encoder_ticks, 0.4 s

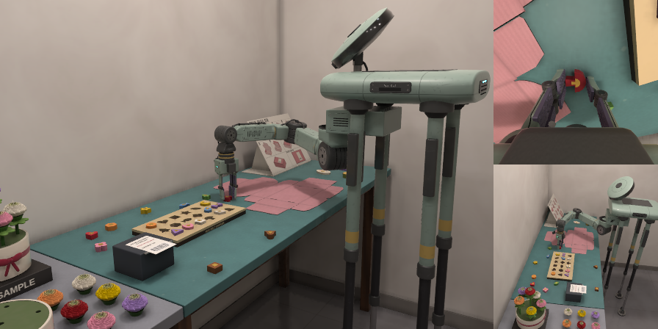R joints 43 95 -83 117 98 -94 -82, 642 121 827, 0 0 -100, 39 92 0, 35. Torso joints 589. Base. Camera -411 1501 1331, 56 -80 -22, -82 -56 -2
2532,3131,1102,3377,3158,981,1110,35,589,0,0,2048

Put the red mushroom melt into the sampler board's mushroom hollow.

2527,3148,1128,3368,3185,965,1116,30,590,0,0,2048
